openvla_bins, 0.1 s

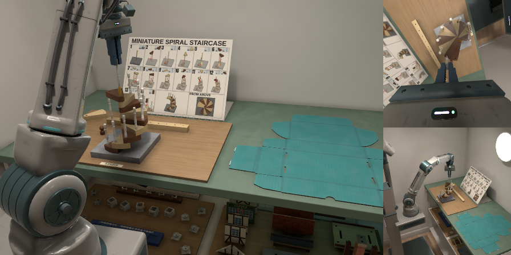R -223 -198 971, 3 90 43, -59 36 -72, 6. Camera 511, -3 -90 -44

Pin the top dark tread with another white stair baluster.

128 129 129 128 128 128 13
